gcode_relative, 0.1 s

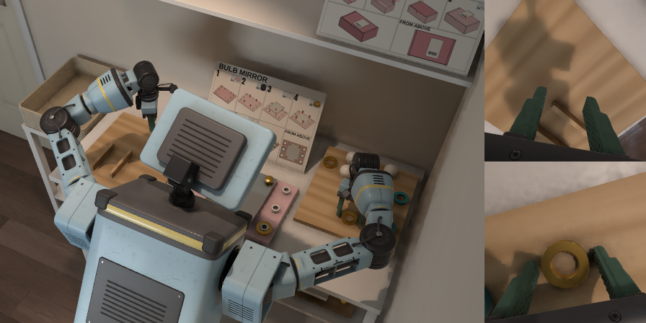R 547 -387 37, -26 0 -97, 3 100 -1, 63. L 524 337 173, 1 0 -100, -87 -49 -1, 43. Base. Camera -596 -493 1470, 62 27 -74, 42 -91 2

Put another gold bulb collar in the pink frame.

T1 G91 G1 X0.0 Y0.0 Z0.0 A0.0 B0.0 C0.0 S23.4
